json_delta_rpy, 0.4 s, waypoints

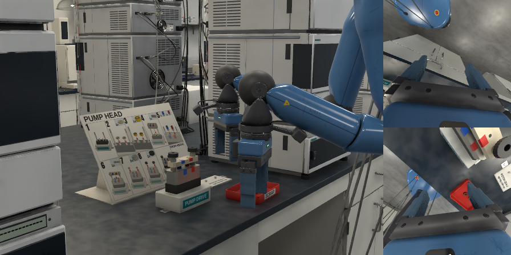R 446 -101 172, 1 0 -100, 66 -75 0, 94. L 264 287 182, 0 0 -100, 0 100 0, 94. Base. Camera 16 1274 506, 36 -92 -18, -93 -37 0

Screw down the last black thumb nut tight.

{"right": {"position": {"x": -1.1, "y": 0.6, "z": -1.0}, "rotation": {"roll": 0.2, "pitch": 0.4, "yaw": -0.1}}, "left": {"position": {"x": 0.8, "y": -0.1, "z": -0.2}}, "base": {"forward": 0.1, "left": -0.1, "turn_left": 0.0}}
